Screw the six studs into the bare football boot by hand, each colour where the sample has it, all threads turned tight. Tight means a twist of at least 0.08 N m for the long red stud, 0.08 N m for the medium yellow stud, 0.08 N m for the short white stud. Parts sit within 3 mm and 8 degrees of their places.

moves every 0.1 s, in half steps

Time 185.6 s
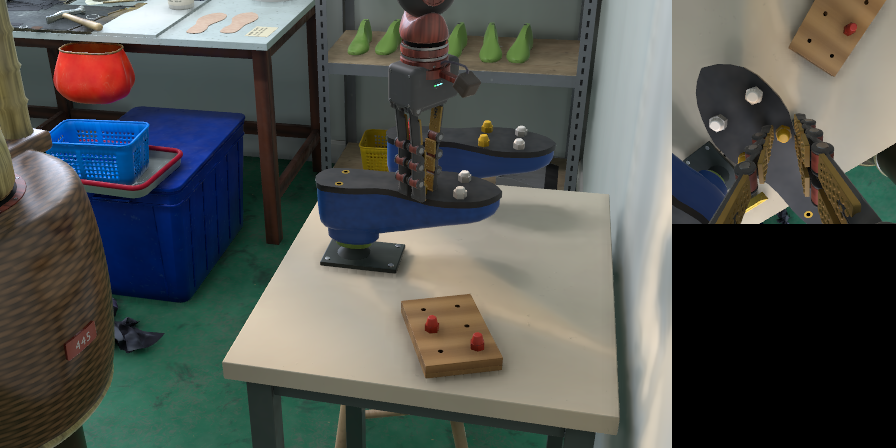C528 R525633530500600500431500428025e442500515

R496500500500456500500
hold
R495500499500498500500
hold
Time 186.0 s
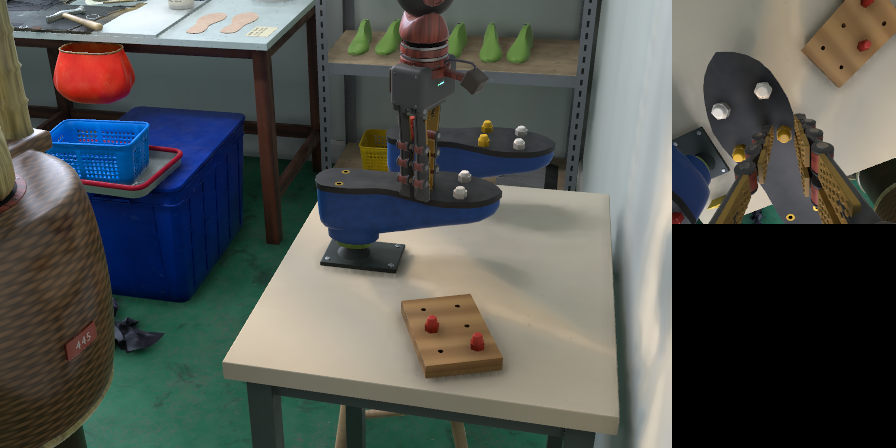C528 R525633530501600500440501420025e442500515

hold
R495500499500502500490
R495500499500502500490e518504503
R495500499500502500490e515504505
Re516506504
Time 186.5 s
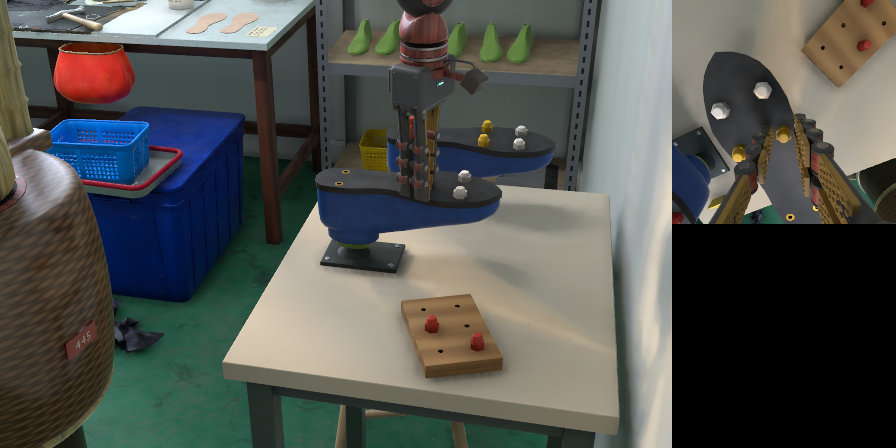C528 R525633530501600500440501420024e443499515

hold
R497500499500500500478
hold
hold
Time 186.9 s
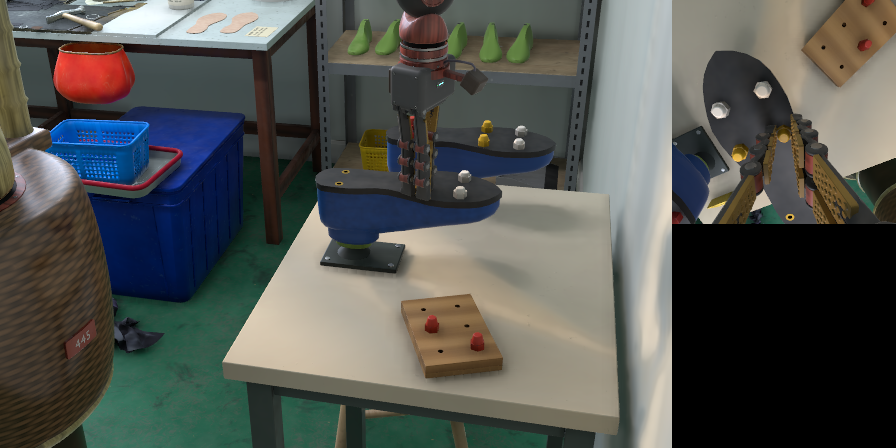C528 R525633530501600500440501420017e443499515

hold
hold
hold
hold
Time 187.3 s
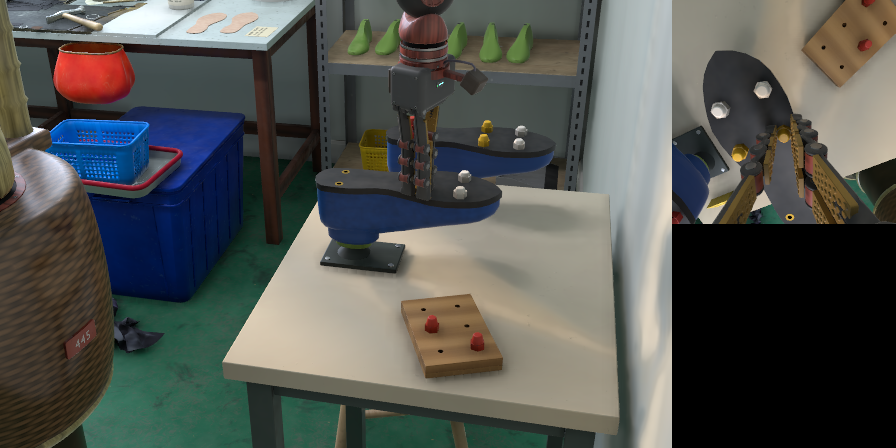C528 R525633530501600500440501420016e443499515

R496500498498526501500
R496500498498572501500
R496500498500604500500
R496500498500616500500
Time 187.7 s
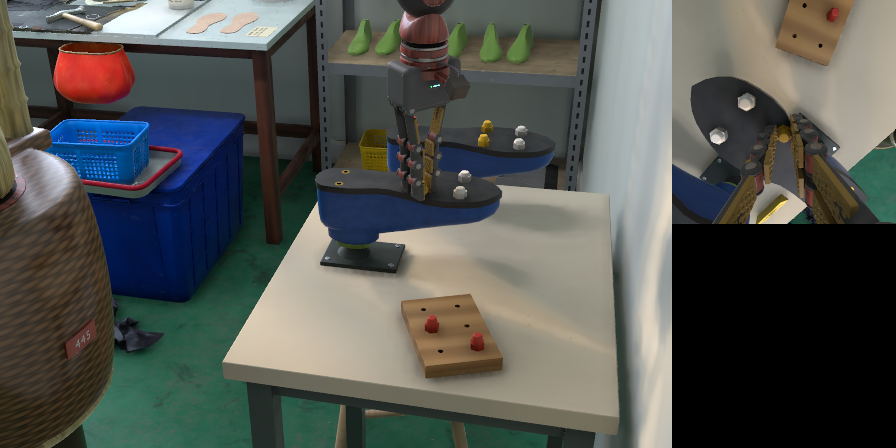C528 R525633530500600500408500460016e443499515

R496500498500618500500
R493500497500618500500
R493500497500618500500
R493500497500620500500
